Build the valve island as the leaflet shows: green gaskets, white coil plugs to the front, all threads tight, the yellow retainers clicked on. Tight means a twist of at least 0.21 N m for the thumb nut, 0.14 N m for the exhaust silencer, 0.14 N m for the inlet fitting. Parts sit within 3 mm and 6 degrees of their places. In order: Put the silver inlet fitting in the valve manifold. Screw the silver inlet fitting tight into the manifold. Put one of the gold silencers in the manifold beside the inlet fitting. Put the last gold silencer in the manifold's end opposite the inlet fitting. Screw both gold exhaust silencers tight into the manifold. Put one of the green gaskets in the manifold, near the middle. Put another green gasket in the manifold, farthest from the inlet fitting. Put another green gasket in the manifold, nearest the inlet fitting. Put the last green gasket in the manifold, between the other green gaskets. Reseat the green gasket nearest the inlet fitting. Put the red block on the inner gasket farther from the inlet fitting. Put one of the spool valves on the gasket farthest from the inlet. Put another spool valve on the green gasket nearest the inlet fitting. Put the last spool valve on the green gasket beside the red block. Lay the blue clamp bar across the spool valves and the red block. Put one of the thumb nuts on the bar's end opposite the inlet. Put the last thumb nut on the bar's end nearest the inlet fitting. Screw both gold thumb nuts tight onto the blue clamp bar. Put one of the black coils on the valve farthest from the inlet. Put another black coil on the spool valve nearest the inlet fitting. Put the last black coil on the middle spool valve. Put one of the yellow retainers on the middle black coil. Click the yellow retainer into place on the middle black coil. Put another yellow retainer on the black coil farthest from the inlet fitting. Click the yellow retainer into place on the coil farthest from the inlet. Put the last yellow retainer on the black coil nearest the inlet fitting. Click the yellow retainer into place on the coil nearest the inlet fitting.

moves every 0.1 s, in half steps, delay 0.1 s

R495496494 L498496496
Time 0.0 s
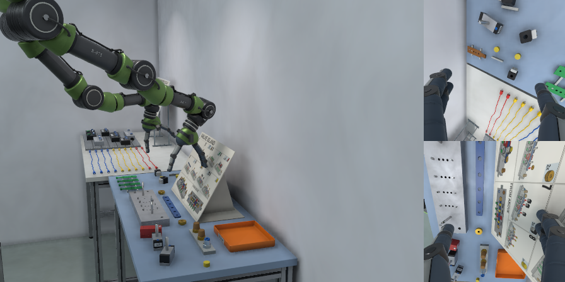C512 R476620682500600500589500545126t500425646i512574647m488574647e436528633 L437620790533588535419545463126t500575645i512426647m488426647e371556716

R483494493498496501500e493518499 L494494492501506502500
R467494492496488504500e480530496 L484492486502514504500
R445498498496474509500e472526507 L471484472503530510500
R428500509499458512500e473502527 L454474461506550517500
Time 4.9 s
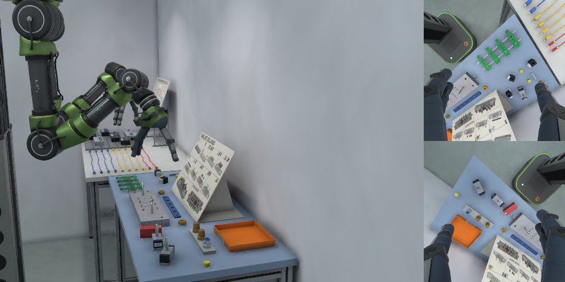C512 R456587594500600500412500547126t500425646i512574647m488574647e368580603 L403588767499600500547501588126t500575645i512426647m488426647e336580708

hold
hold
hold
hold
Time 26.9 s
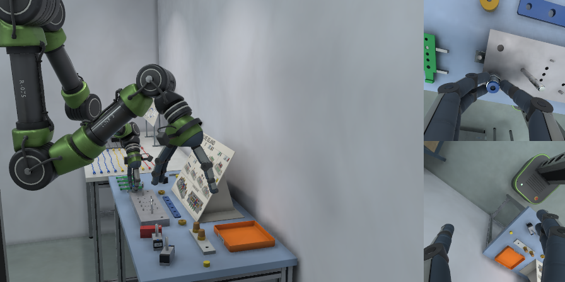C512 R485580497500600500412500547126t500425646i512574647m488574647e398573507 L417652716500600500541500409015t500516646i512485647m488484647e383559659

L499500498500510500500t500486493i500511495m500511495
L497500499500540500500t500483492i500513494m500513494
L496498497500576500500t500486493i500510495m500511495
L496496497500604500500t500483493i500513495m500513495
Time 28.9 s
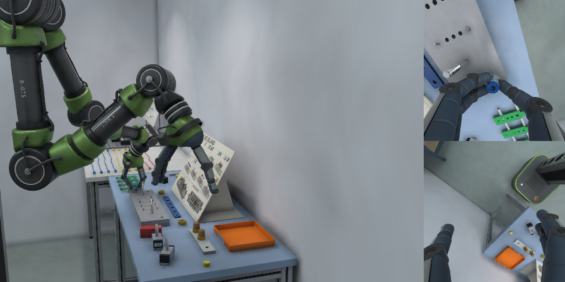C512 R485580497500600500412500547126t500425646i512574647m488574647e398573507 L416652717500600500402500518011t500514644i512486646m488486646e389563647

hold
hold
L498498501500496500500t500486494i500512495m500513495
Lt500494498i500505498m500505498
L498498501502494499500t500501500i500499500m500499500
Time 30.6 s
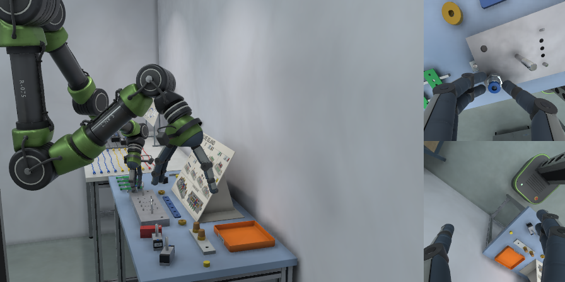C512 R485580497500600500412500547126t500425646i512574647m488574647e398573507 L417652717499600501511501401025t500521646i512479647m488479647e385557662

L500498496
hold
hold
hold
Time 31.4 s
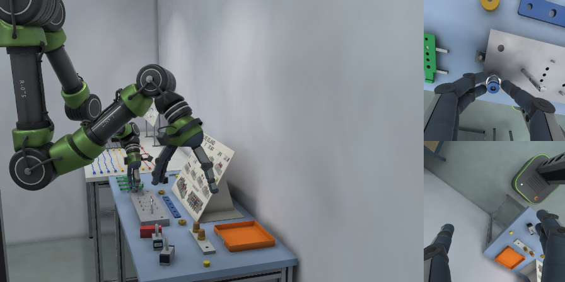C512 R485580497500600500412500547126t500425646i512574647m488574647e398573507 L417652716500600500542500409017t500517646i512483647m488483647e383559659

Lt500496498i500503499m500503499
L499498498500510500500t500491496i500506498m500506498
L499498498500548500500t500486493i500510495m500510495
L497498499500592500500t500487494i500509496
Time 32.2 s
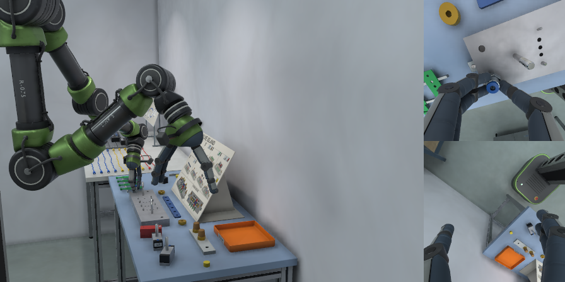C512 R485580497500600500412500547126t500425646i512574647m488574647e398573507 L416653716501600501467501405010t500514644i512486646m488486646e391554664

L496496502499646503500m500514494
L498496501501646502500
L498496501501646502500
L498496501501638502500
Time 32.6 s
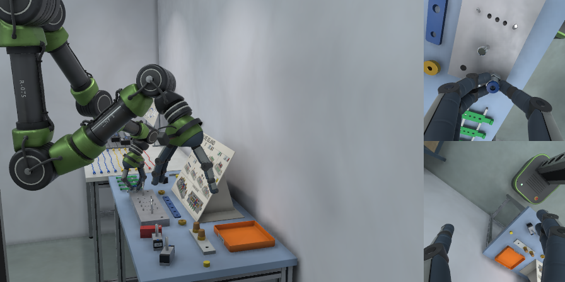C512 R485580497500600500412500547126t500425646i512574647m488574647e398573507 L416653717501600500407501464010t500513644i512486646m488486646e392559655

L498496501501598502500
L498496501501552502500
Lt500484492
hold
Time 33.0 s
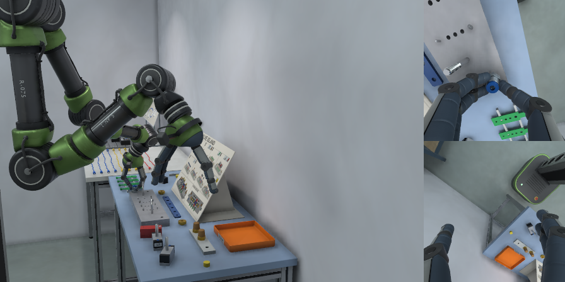C512 R485580497500600500412500547126t500425646i512574647m488574647e398573507 L416653717500600499402500517010t500513644i512486646m488486646e389563648

L499496498
Lt500488495i500510496m500510496
L499496498501498502500t500496499i500503499m500504499
Lt500501500i500499500m500499500
L499496498500496500500t500502500i500498500m500498500
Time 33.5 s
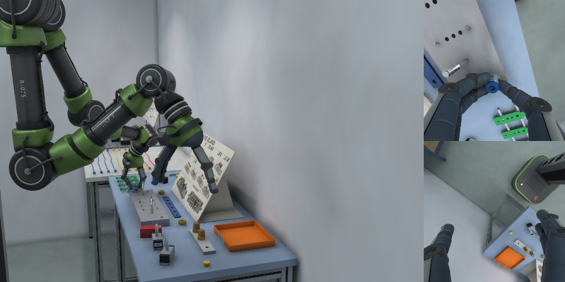C512 R485580497500600500412500547126t500425646i512574647m488574647e398573507 L416653717500600500402500517011t500514645i512485646m488486646e389563648

L499496498500490500500t500503500i500496500m500496500
L499498498502450499500t500504500i500496500m500496500
L500498496500404500500i500496500
L500498496500370500500i500498500m500498500
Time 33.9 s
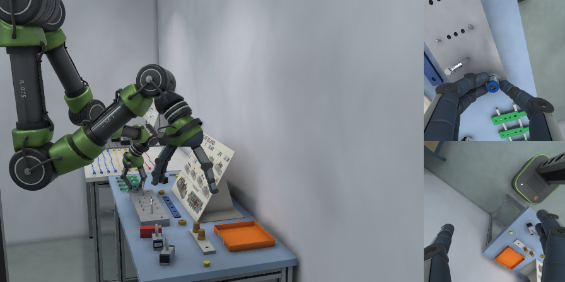C512 R485580497500600500412500547126t500425646i512574647m488574647e398573507 L416652717500600501400500501019t500518645i512482646m488482646e391561652

L500498496498360501500t500502500m500498500
L498498496498358501500t500502500i500499500
L498496496497356499500
L500496496499356498500t500502500
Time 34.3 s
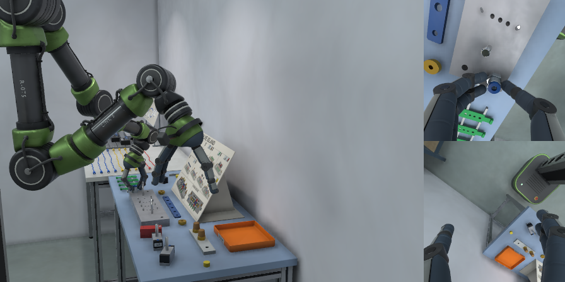C512 R485580497500600500412500547126t500425646i512574647m488574647e398573507 L417653717500600501432500427023t500520645i512480646m488480646e392553664

L499496494499356498500
L500498496499356498500
L500498496499364498500
L500498496499404498500
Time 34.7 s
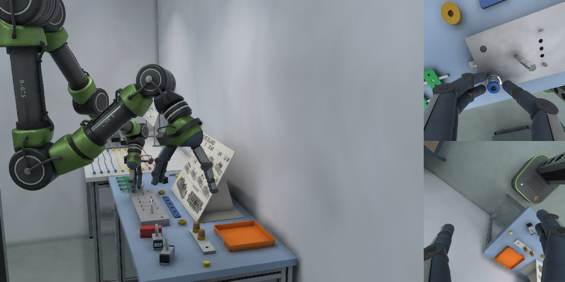C512 R485580497500600500412500547126t500425646i512574647m488574647e398573507 L417652716499600501511501401025t500522645i512480646m488480646e385557662

L500498496499450498500
hold
hold
hold
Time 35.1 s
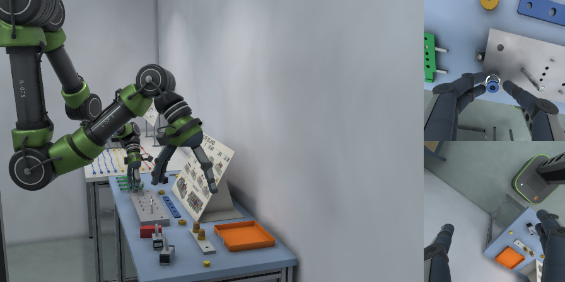C512 R485580497500600500412500547126t500425646i512574647m488574647e398573507 L417652716499600500542500409025t500522645i512480646m488480646e383559659

Lt500497500i500504500m500504500
L498498496501502497500t500496500m500505500
Li500504500
Lt500496500i500505500m500505500
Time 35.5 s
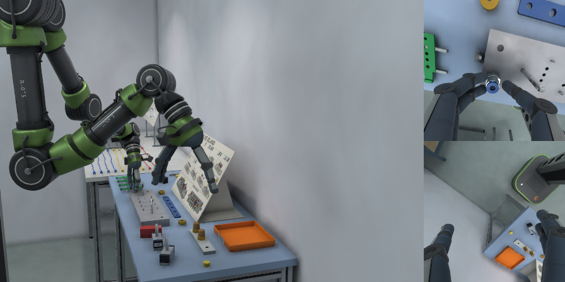C512 R485580497500600500412500547126t500425646i512574647m488574647e398573507 L417652716500600500542500409019t500519645i512483646m488483647e383559659

L499498498500502500500t500496500m500504500
L499498498500508500500i500504500m500501500
L497498499500540500500t500499500i500501499m500502499
L497498499500576500500t500494497i500506497m500507497
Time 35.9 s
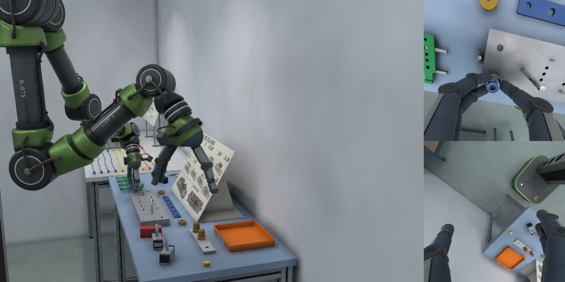C512 R485580497500600500412500547126t500425646i512574647m488574647e398573507 L417652716500600500539500408013t500515645i512486647m488485647e383558660

L497498499500604500500t500489495i500510496m500511496
L496498497500616500500t500487494i500511496
L496496497501620502500t500484492i500513495m500513495
L496496497501622502500t500481491i500515494m500515494
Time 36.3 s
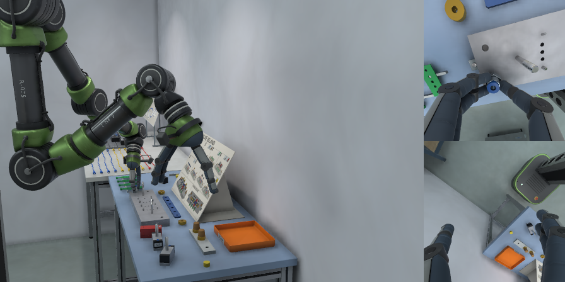C512 R485580497500600500412500547126t500425646i512574647m488574647e398573507 L417653716501600500480500402011t500515644i512487646m488487646e390554665

L497496499501622502500t500481490i500516493m500516493
L497496499501620502500t500480491i500517493m500517493
L497496499501620502500t500483492i500515494m500515494
L498496501501620502500t500484493i500514495
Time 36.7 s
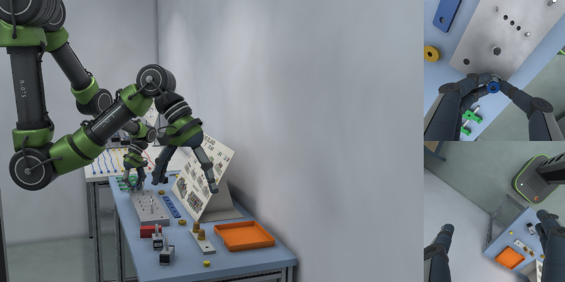C512 R485580497500600500412500547126t500425646i512574647m488574647e398573507 L416653717501600501419501441010t500514644i512487646m488487646e392557659

L498496501501620502500t500486494i500512495m500512495
L498496501501614502500t500487495i500511496m500511496
L498496501501580502500
Lt500488495
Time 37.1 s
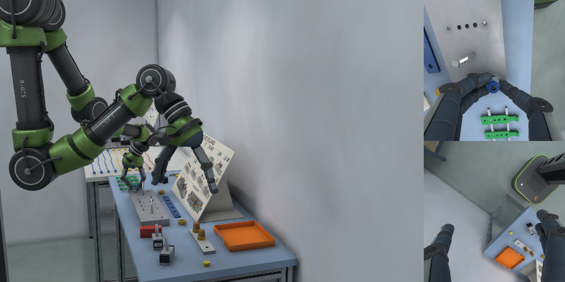C512 R485580497500600500412500547126t500425646i512574647m488574647e398573507 L416653717501600500400501507010t500514644i512487646m488487646e389563648

L497498499501512502500
Li500510496m500511496
Lt500487494i500512495m500512495
Lt500490496i500509496m500509496
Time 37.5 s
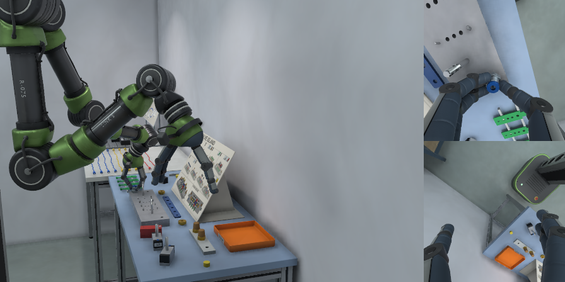C512 R485580497500600500412500547126t500425646i512574647m488574647e398573507 L416652717500600500402500518011t500514644i512486646m488487647e389563647

Lt500497499i500503499m500503499
L499498498500496500500t500501500i500499500m500499500
Lt500502500i500498500m500498500
L499498498500488500500t500503500i500496500m500496500
L499498498500450500500t500504500i500496500m500495500
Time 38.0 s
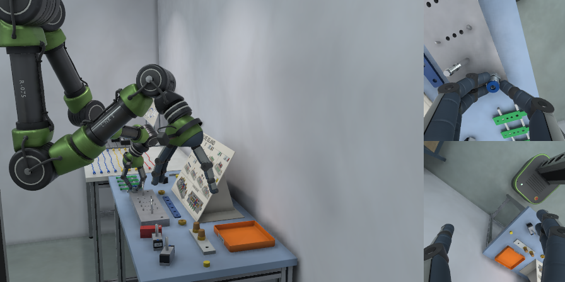C512 R485580497500600500412500547126t500425646i512574647m488574647e398573507 L416652717500600500401500516015t500517644i512484646m488485647e389563648

L498498496500404500500m500496500
L500498496500370500500i500497500m500496500
L500498496498360501500t500502501
L498496496497356499500i500498500
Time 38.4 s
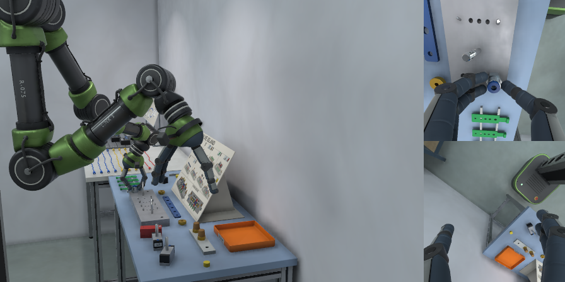C512 R485580497500600500412500547126t500425646i512574647m488574647e398573507 L417653717500600501412501452023t500520645i512481646m488480647e393557658

L498496496497356499500
L499496494497356499500t500501500
L499496494497356499500
L500496496499356498500
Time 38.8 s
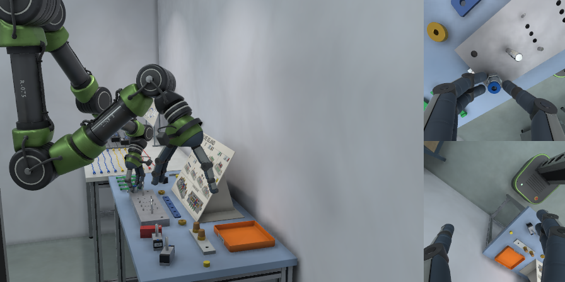C512 R485580497500600500412500547126t500425646i512574647m488574647e398573507 L417652717499600501479501402025t500522645i512480647m488479647e390554665

L501498497499364498500
L500498496498404496500
L500498496498450496500
hold
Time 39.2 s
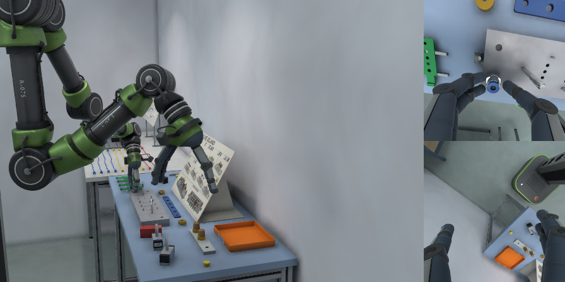C512 R485580497500600500412500547126t500425646i512574647m488574647e398573507 L417652716500600500541500409025t500522645i512480647m488479647e383559660

hold
hold
L499498498t500496500i500504500m500504500
L499498498502502499500i500505500m500505500
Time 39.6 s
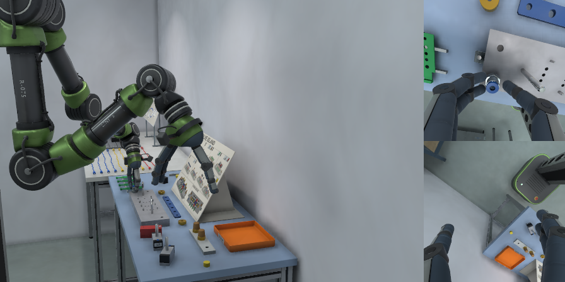C512 R485580497500600500412500547126t500425646i512574647m488574647e398573507 L417652716500600500542500409024t500521645i512480647m488480647e383559659

Lt500496500m500505500
Lt500496500i500505500m500505500
L499498498500502500500t500496500i500504500m500505500
L498498496500510500500t500498499i500502499m500502499
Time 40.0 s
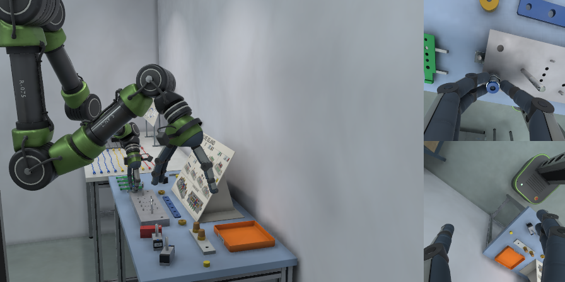C512 R485580497500600500412500547126t500425646i512574647m488574647e398573507 L417652716500600500541500409014t500516645i512485647m488484647e383559659

L498498496500540500500t500491496i500507497m500508497
L496498497501576502500t500484492i500512494m500513494
L496498497501604502500t500487494i500511495m500512495
L496496497501616502500t500486494i500512495m500512495
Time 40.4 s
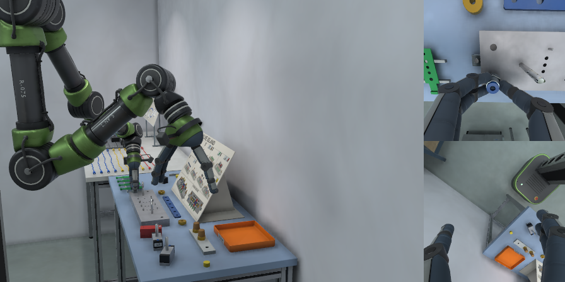C512 R485580497500600500412500547126t500425646i512574647m488574647e398573507 L417653716500600501506501400011t500515644i512486646m488486646e387556663

L497496499500620500500t500484493i500513495m500514495
L496496500500620500500t500482492i500515494m500516494
L496496500500620500500t500479490i500517493m500518493
L496496500501620502500t500478489i500519492m500518492
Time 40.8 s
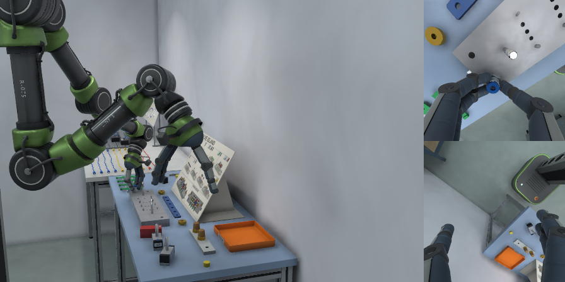C512 R485580497500600500412500547126t500425646i512574647m488574647e398573507 L416653716501600501438501421011t500514644i512486646m488487646e392554663

L498496501501620502500
L498498501501620502500t500479490i500518492m500517492
L498498501501620502500
L498496501502614504500t500481491i500517493m500516493
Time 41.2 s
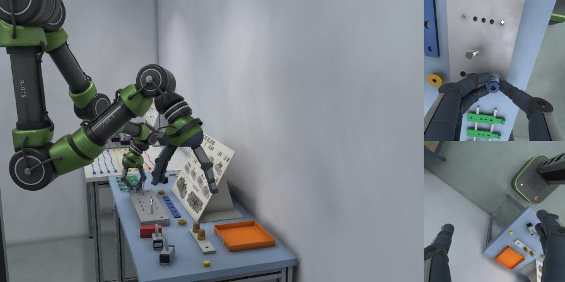C512 R485580497500600500412500547126t500425646i512574647m488574647e398573507 L416653717502600500402502482010t500514644i512486646m488487646e391560653

L498496501502580504500
L498496501502542504500
hold
Lt500482492i500517493m500515493
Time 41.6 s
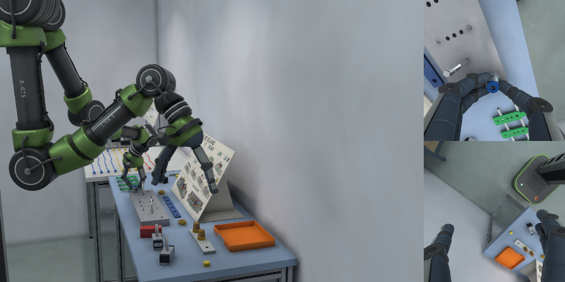C512 R485580497500600500412500547126t500425646i512574647m488574647e398573507 L416653717500600500402500518010t500514644i512486646m488487647e389563647

Lt500483492
L499498498500498500500t500487494i500513495m500511495
Lt500495498i500504498m500504498
L499498498500496500500t500501500i500499500m500499500
Lt500502500i500498500m500498500
L499498498500488500500t500503500i500496500m500496500
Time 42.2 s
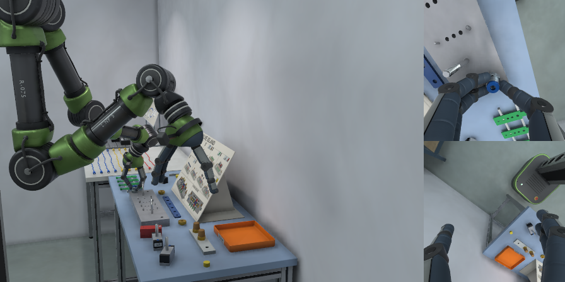C512 R485580497500600500412500547126t500425646i512574647m488574647e398573507 L416653717500600500401500517013t500515644i512485646m488486647e389563648

L499498498500450500500t500503500i500496500m500496500
L498498496500404500500t500503500i500496500
L498498496500372500500i500498500
L500498496499360498500i500498500m500497500
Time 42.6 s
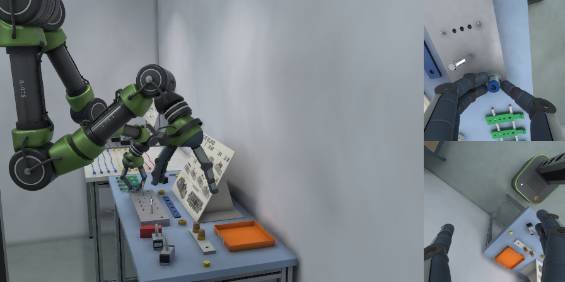C512 R485580497500600500412500547126t500425646i512574647m488574647e398573507 L416653717501600501402501482020t500519644i512481646m488482647e392559655

L500498496497356499500t500501501
L499496494497356499500t500502501
L499496494497356499500
L499496494497356499500
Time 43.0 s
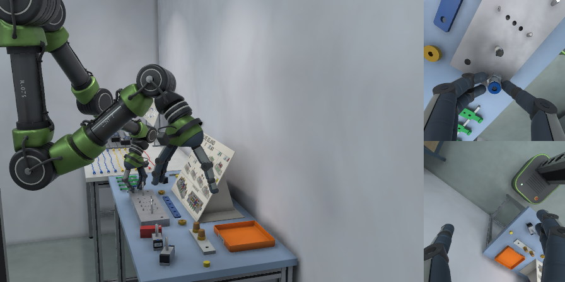C512 R485580497500600500412500547126t500425646i512574647m488574647e398573507 L417653717500600501449501414024t500521645i512480646m488479647e391554664

L501496497498356496500
L501498497498364496500
L500498496498404496500
L500498496499450498500
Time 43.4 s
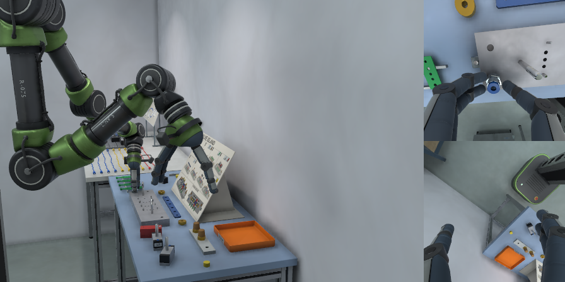C512 R485580497500600500412500547126t500425646i512574647m488574647e398573507 L417653717499600501530501405025t500521645i512480646m488479647e384558660

hold
hold
hold
Lt500497500i500504500m500504500
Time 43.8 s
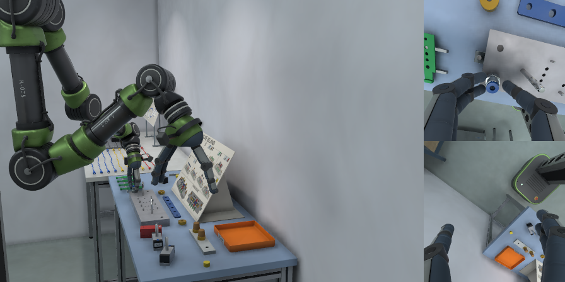C512 R485580497500600500412500547126t500425646i512574647m488574647e398573507 L417652716500600500542500409025t500521645i512480646m488479647e383559659

L496498497t500496500m500505500
L496498497499502498500t500496500i500504500m500505500
Lt500496500i500504500m500505500
L499498498500504500500t500496500i500504500m500505500
